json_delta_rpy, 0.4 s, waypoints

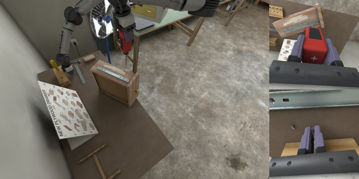R 542 -444 809, 0 1 -100, 43 90 1, 7. L 519 103 1359, -14 10 -98, 50 86 1, 42. Base. Camera 964 337 1700, -50 -19 -85, -43 90 5

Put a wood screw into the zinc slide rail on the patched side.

{"right": {"position": {"x": -26.3, "y": 76.0, "z": 114.6}, "rotation": {"roll": 18.0, "pitch": 11.0, "yaw": -14.8}, "grip": 0.05}, "left": {"position": {"x": 8.9, "y": -126.8, "z": -21.5}, "rotation": {"roll": 1.5, "pitch": 0.0, "yaw": -0.5}, "grip": 0.34}}
